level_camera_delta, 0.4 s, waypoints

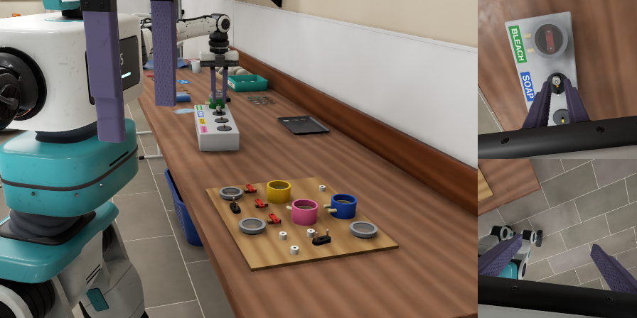R -101 140 515, 0 100 0, -23 0 -97, 128. L -63 419 1704, 0 100 0, 99 0 13, 24. Base. Camera 531, 0 35 94, 100 -1 0

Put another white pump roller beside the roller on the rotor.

R500500500 L523470427500500500504 B500500500
